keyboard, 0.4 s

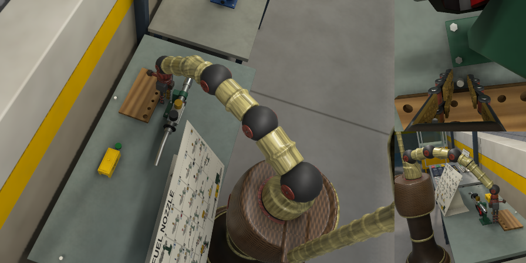R -27 1529 967, 0 100 0, -40 0 -92, 28. Base. Camera 1556, 8 89 45, 100 -9 0

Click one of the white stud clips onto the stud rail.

> f2 x21
